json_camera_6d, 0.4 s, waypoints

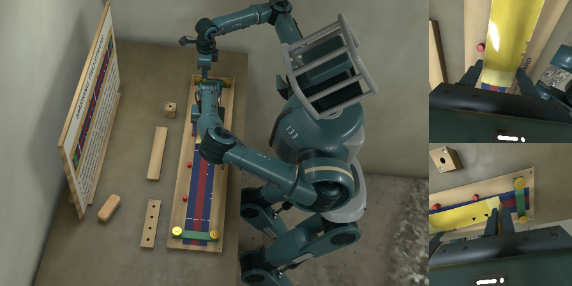R -36 -254 1911, -5 62 78, 8 -78 62, 8. L -27 -34 1813, -5 63 78, 100 9 -1, 70. Base. Camera 2262, 5 -62 -78
{"right": {"position": [-0.036, -0.254, 1.911], "rotation": [-0.996, -0.090, 0.012, 0.078, -0.779, 0.623], "gripper": 0.008}, "left": {"position": [-0.027, -0.034, 1.813], "rotation": [0.071, -0.775, 0.627, 0.996, 0.087, -0.006], "gripper": 0.070}, "base": [0.000, 0.000, 0.000]}

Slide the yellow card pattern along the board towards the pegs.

{"right": {"position": [-0.036, -0.254, 1.911], "rotation": [-0.996, -0.090, 0.012, 0.078, -0.780, 0.621], "gripper": 0.000}, "left": {"position": [-0.027, -0.021, 1.829], "rotation": [0.071, -0.776, 0.627, 0.996, 0.087, -0.006], "gripper": 0.069}, "base": [0.000, 0.000, 0.000]}
